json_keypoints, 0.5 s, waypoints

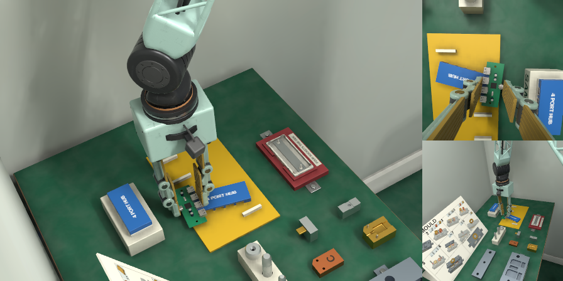R 577 -515 40, 0 1 -100, 99 -12 0, 43. Camera 835 200 996, -28 -62 -73, -87 49 -8
{"arm": {"points": [576.7, -516.3, 160.3, 545.9, -511.5, 40.3, 608.1, -519.3, 40.4]}}

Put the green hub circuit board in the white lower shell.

{"arm": {"points": [579.0, -517.3, 154.2, 557.5, -513.8, 33.2, 610.1, -520.4, 35.3]}}
